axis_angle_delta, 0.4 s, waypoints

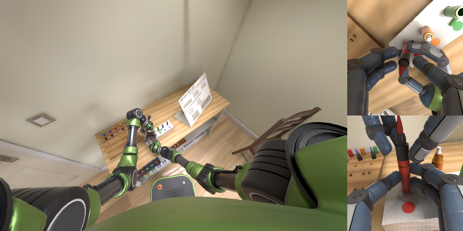R 500 130 66, 91 39 -11, 40 -92 0, 8, tips 0 -13 145, 12 12 146, -12 12 146. L 506 130 112, 4 13 -99, -36 -93 -13, 21, tips 0 20 145, 12 -18 147, -12 -19 147. Base. Camera 103 -10 939, 53 -8 -84, -15 -99 0

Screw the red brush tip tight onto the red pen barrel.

right position: 0.0 0.0 0.0; gripper: 0.0; thumb: 0.0 2.2 -1.1; index: 0.0 -2.1 -1.0; middle: 0.0 -2.1 -1.0
left position: 0.1 0.0 0.0; rotation: 0.00 -0.02 1.00 52.6; gripper: 2.0; thumb: 0.0 -0.1 0.0; index: 0.0 0.2 0.0; middle: 0.0 0.2 0.0
base: 0.0 0.0 0.0
